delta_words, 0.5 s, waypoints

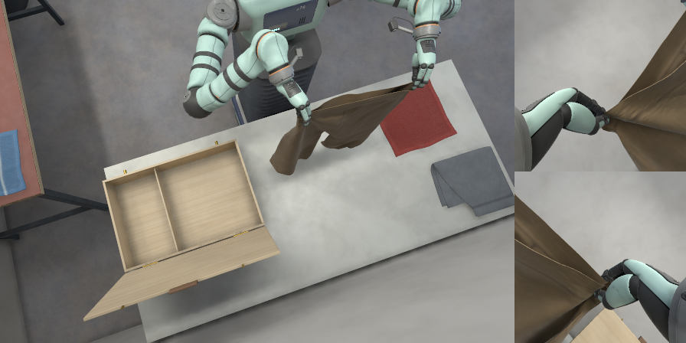R 128 859 322, 23 86 -45, 41 -50 -76, 0, tips 11 41 100, 20 46 105, 8 52 107. L 442 860 425, 2 82 -57, -5 57 82, 0, tips 17 -41 102, 19 -47 106, 6 -41 103. Base. Camera 2243, 1 98 20, 100 -1 0

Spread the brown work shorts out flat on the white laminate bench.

R left 1 up 1 away 2 tipaway 0t507527482i496475485m497482491 L left 1 up 1 away 3 tipaway 0t502470478i496529483m498509495 B423501500
